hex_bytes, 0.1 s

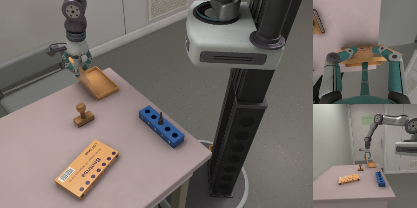R -271 577 754, -16 99 -1, -14 -1 99, 37, tips 0 -25 123, 22 13 122, -22 12 122. Camera 1563, 0 70 71, 100 0 0

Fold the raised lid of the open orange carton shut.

7F9802826800800800C5D8008377EF7B27D77EC8437D67EC
